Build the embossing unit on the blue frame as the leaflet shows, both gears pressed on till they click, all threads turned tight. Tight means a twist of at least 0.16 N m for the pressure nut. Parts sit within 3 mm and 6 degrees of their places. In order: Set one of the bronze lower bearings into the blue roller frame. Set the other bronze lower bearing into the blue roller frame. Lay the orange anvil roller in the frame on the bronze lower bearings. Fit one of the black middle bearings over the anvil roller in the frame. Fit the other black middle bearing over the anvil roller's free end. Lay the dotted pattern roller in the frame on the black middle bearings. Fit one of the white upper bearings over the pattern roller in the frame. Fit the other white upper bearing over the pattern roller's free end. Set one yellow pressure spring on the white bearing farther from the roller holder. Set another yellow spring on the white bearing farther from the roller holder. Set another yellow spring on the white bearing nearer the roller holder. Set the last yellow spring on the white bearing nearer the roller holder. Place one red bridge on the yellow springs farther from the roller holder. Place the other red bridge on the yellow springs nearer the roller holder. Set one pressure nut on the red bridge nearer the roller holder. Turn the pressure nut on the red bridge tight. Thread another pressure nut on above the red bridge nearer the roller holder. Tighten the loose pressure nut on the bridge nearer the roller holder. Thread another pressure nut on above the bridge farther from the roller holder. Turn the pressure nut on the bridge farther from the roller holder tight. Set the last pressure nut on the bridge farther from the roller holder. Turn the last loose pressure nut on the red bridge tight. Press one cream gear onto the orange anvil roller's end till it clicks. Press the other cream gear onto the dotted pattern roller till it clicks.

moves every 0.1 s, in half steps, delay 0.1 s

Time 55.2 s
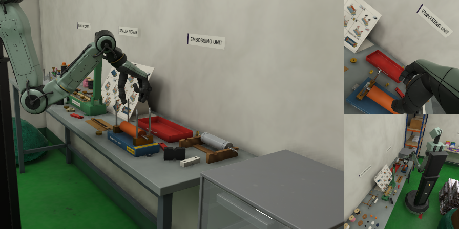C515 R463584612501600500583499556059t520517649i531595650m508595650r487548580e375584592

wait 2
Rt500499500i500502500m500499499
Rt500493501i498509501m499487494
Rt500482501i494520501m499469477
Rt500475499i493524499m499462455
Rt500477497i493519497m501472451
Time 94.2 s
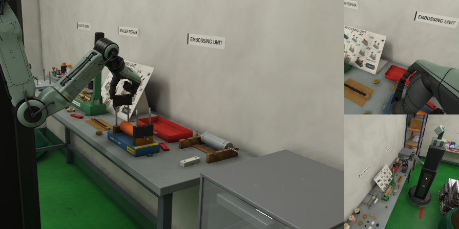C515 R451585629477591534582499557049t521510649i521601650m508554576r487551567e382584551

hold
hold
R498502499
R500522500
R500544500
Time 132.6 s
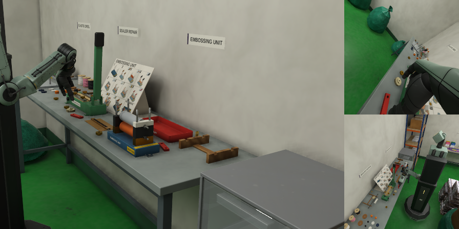C515 R368606713520597514444500583065t519499649i520613650m508552589r487549579e331585620

B439500500
B441500500
B444500500
B447500500
B450500500
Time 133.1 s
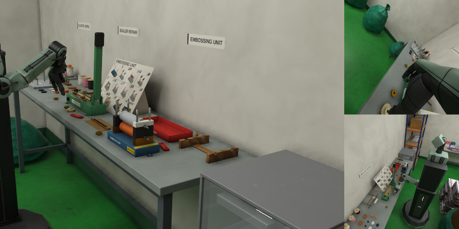C515 R350606741520597513444500583065t519499649i520613650m508552589r487549579e312585648

B454500500
B458500500
B463500500
B469500500
B474500500
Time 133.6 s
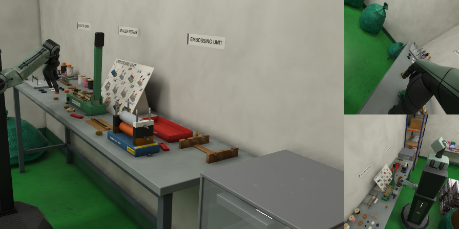C515 R337606760520597513444500583065t519499649i520613650m508552589r487549579e298585668

B480500500
R501500498 B486500500
B492500500
hold
hold
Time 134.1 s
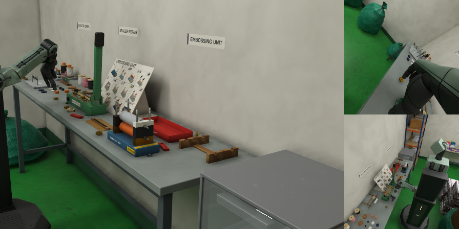C515 R332606767520597513444500583065t519499649i520613650m508552589r487549579e292585676

R512496523503498497500
R521492551506496496500
R528488571509496495500
R533484584512496492500
R533480589512494492500
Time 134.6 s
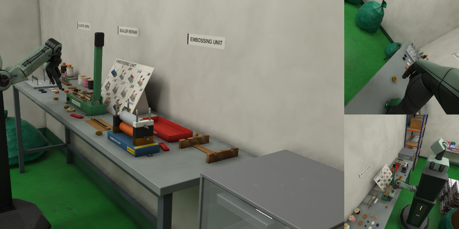C515 R337604779523596519442498582065t519499649i520613650m508552589r487549579e297583683

R533478589512494492500
R534482587511496494500
R537490584509496495500
R545510577503500499500
R553528569499502502500
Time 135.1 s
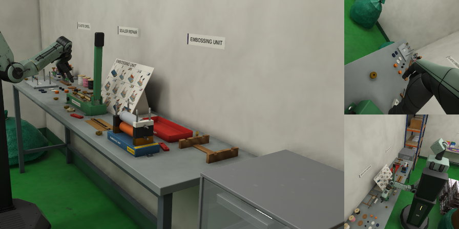C515 R347601804527592528438494579065t519499649i520613650m508552589r487549579e307577699

R555538559496502505500
R552542549493504506500
R550542540491504505500
R548544530491504505500
R542540523491506505500
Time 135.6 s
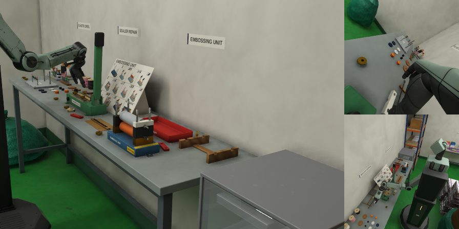C515 R361612818523595520441497581065t519499649i520613650m508552589r487549579e319565714

R535534515491506505500
R523524508494504504500
R510512502
hold
hold
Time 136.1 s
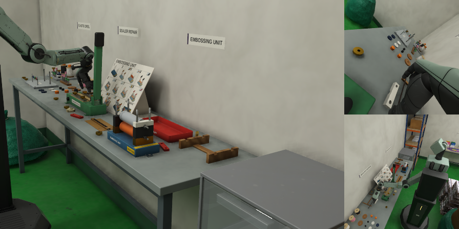C515 R368619821519597513444500583065t519499649i520613650m508552589r487549579e326556722

hold
R502516501
R505532502
R507536503
R507534505
